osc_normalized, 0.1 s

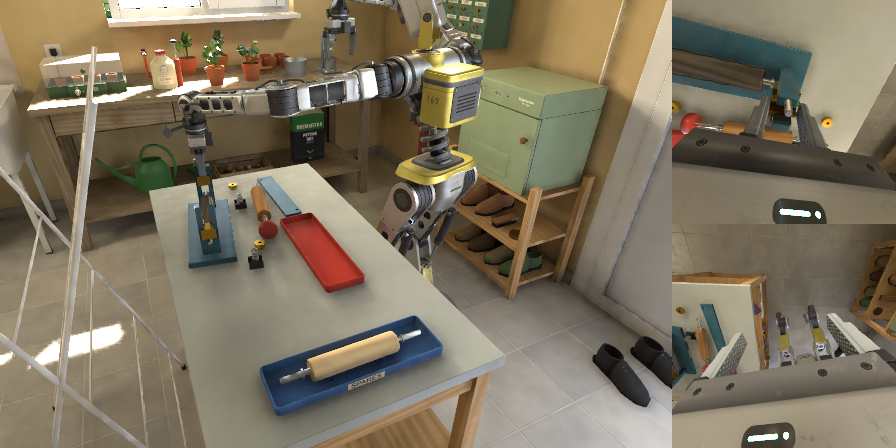R 436 31 412, 0 0 -100, 0 -100 0, 110. L 344 673 153, 0 0 -100, 91 -41 0, 37. Base. Camera -916 1178 720, 66 -55 -51, -64 -77 0

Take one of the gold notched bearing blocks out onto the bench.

[0.000, 0.000, 0.000, 0.000, 0.000, 0.000, -1.00, 0.000, 0.000, 0.123, 0.000, 0.000, 0.000, 1.00, 0.000, 0.000, 0.000]
